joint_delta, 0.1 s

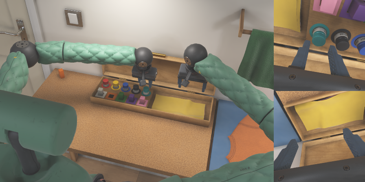R joints 96 61 -84 115 -95 90 -126, 742 -320 1004, 26 0 -97, 0 100 0, 90. L joints 94 19 -95 93 78 -81 75, 834 -92 887, 27 0 -96, 1 100 0, 37. Torso joints 548. Base. Camera -289 -382 1882, 71 21 -67, 29 -96 0

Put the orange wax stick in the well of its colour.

R498500499500498498501500 L506526509518509496473500 T503 B500500500
